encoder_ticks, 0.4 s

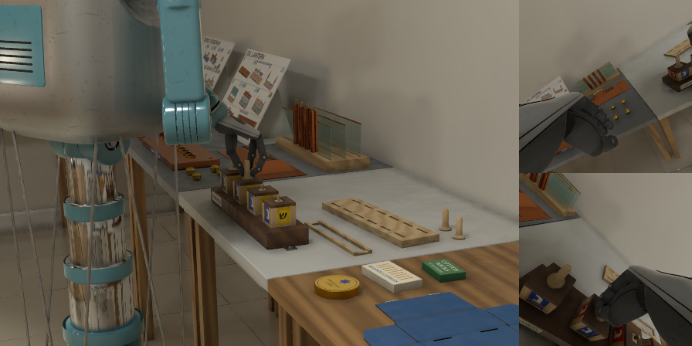R joints -6 9 -40 111 -39 -93 75, 317 -154 103, 1 -7 -100, 77 -64 5, 0, tips 14 39 123, 21 48 125, 4 58 125. L joints -18 72 -11 130 43 -38 32, 338 285 217, 0 -15 -99, -94 34 -5, 12, tips 15 -33 124, 21 -60 126, 4 -61 125. Torso joints 437. Base. Camera -1142 -1380 553, 75 61 -23, 63 -78 -3
1983,2149,1592,3314,1609,987,2906,0,14,39,123,21,48,125,4,58,125,1846,2873,1921,3525,2539,1614,2411,12,15,-33,124,21,-60,126,4,-61,125,437,0,0,2048

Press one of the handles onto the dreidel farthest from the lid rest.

1983,2148,1594,3314,1608,984,2908,6,14,35,124,21,52,125,3,63,126,1847,2872,1921,3525,2539,1613,2411,12,15,-33,124,21,-61,126,4,-61,125,437,0,0,2048
